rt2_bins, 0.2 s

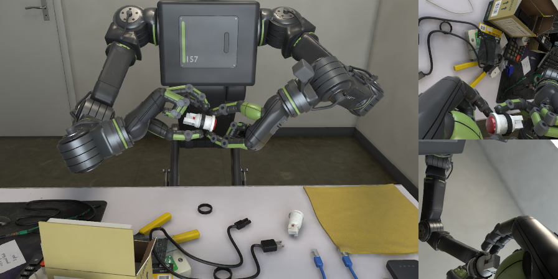R 495 -28 243, 0 97 -23, -57 19 80, 39, tips 15 20 124, 23 73 125, 6 73 125, -10 40 58, -22 40 53. L 499 1 233, -43 -90 -7, -49 17 85, 15, tips 16 -25 124, 16 -66 125, 7 -45 63, -10 -43 56, -22 -42 51. Camera 1144 -31 499, -91 3 -42, 3 100 1

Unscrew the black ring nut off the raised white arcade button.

0 128 128 128 124 213 107 142 128 128 128 128 128 128 128 128 128 128 129 131 129 127 131 128 128 128 123 44 149 254 128 128 128 128 128 128 128 128 128 128 128 128 128 128 128
